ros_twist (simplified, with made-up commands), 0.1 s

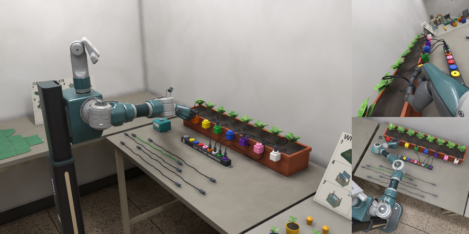R 720 34 133, 91 -1 -41, 0 -100 3, 1, tips 18 35 105, 19 57 107, 6 45 63, -10 43 56, -22 42 51. Base. Camera -430 -1511 836, 51 79 -35, 83 -56 -4

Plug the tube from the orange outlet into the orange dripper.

twist: {linear: {x: -0.001, y: 0.004, z: -0.007}, angular: {x: 0.00, y: 0.00, z: 0.00}}
gripper: {position: 0.000}
thumb: {thumb_x: 0.000, thumb_y: 0.000, thumb_z: 0.000}
index: {index_x: 0.000, index_y: 0.000, index_z: 0.000}
middle: {middle_x: 0.000, middle_y: 0.000, middle_z: 0.000}
ring: {ring_x: 0.000, ring_y: 0.000, ring_z: 0.000}
little: {little_x: 0.000, little_y: 0.000, little_z: 0.000}
cmd_vel: {linear: {x: 0.000, y: 0.000}, angular: {z: 0.00}}
